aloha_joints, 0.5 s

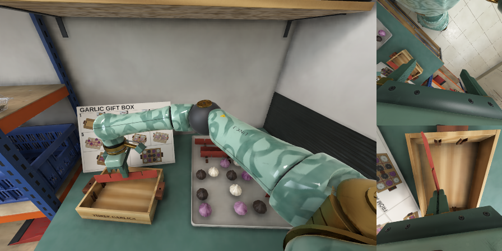R joints 99 18 -100 69 123 -97 23, 591 -114 95, 0 -1 -100, -83 55 0, 2. L joints 139 41 -77 117 -95 136 -144, 311 155 417, 0 0 -100, 0 100 0, 110. Torso joints 278. Base. Head -40 32. Camera 160 -58 535, 65 -55 -53, -65 -76 0
[2.421, 0.710, -1.346, 2.045, -1.667, 2.377, -2.512, 1.00, 1.735, 0.320, -1.740, 1.200, 2.140, -1.695, 0.404, 0.02, 0.278, 0.000, 0.000, 0.000, -0.701, 0.555]

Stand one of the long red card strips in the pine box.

[2.421, 0.711, -1.346, 2.045, -1.667, 2.377, -2.512, 1.00, 1.716, 0.308, -1.772, 1.185, 2.113, -1.644, 0.571, 0.00, 0.278, 0.000, 0.000, 0.000, -0.701, 0.555]
